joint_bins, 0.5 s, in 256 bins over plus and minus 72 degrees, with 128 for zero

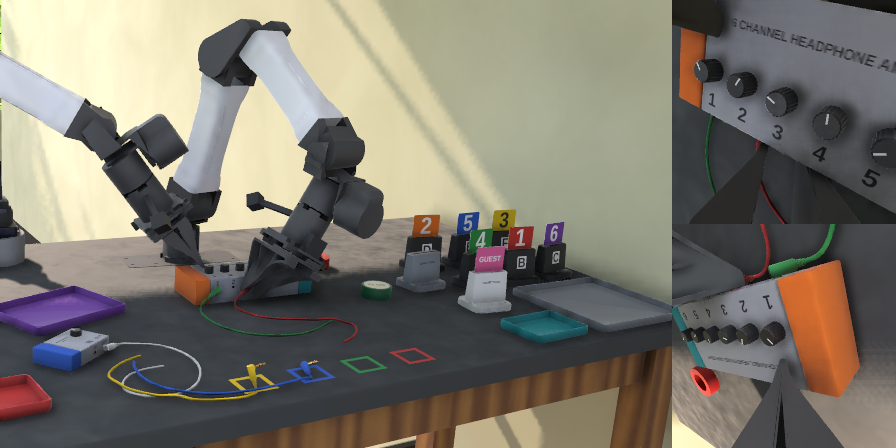R joints 74 41 77 25 84 -101, 247 265 51, 6 61 -79, -2 -79 -61, 0. L joints -21 18 111 62 62 -19, 310 327 26, 0 -50 -87, -10 86 -49, 22. Camera 1516 -207 434, -85 47 -22, 47 88 8

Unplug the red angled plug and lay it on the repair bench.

128 128 128 128 128 128 0 129 128 128 128 128 128 21
